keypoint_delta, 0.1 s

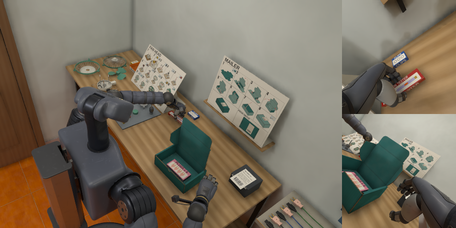R 258 1093 749, 23 81 54, 32 -59 74, 57, tips 15 11 124, 21 83 125, 4 83 126, -12 83 122, -27 85 109. L 163 1187 1322, 0 100 0, -74 0 -67, 30, tips 15 -23 124, 21 -68 125, 4 -68 126, -13 -67 122, -27 -64 109. Base. Camera 1211, 6 66 75, 100 -9 0

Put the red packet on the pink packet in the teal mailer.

R500500500498502496501497503t500500500i500500500m499501500r500500500 L490456486511500510490500491t498492498i500506499m501503499r500501500l500500500 B500500500
